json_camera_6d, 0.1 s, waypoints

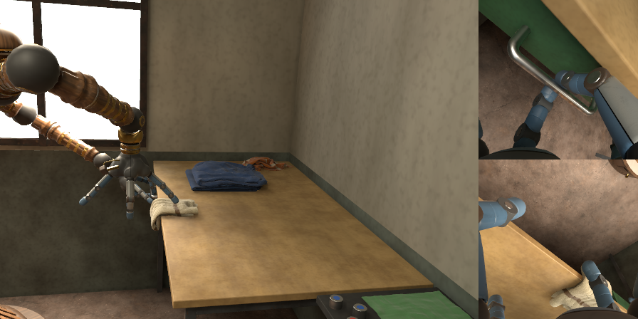R -353 150 1451, -7 96 26, -23 -27 93, 112, tips 0 -66 179, 144 0 159, 0 66 179, -146 0 158. L -430 163 2223, 77 54 33, 60 -80 -9, 0, tips 0 8 178, 142 0 161, 0 -8 178, -143 0 160. Base. Camera 1484, 7 -96 -26
{"right": {"position": [-0.353, 0.150, 1.451], "rotation": [-0.970, -0.006, -0.241, -0.231, -0.272, 0.934], "gripper": 0.112, "thumb": [0.000, -0.066, 0.179], "index": [0.144, 0.000, 0.159], "middle": [0.000, 0.066, 0.179], "ring": [-0.146, 0.000, 0.158]}, "left": {"position": [-0.430, 0.163, 2.223], "rotation": [-0.211, -0.270, 0.939, 0.598, -0.796, -0.094], "gripper": 0.000, "thumb": [0.000, 0.008, 0.178], "index": [0.142, 0.000, 0.161], "middle": [0.000, -0.008, 0.178], "ring": [-0.143, 0.000, 0.160]}, "base": [0.000, 0.000, 0.000]}

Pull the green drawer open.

{"right": {"position": [-0.353, 0.150, 1.450], "rotation": [-0.971, -0.002, -0.240, -0.231, -0.271, 0.934], "gripper": 0.112, "thumb": [0.000, -0.066, 0.179], "index": [0.147, 0.000, 0.157], "middle": [0.000, 0.066, 0.179], "ring": [-0.146, 0.000, 0.157]}, "left": {"position": [-0.432, 0.162, 2.222], "rotation": [-0.204, -0.268, 0.942, 0.603, -0.792, -0.095], "gripper": 0.000, "thumb": [0.000, -0.015, 0.160], "index": [0.125, 0.000, 0.173], "middle": [0.000, 0.028, 0.148], "ring": [-0.125, 0.000, 0.172]}, "base": [0.000, 0.000, 0.000]}
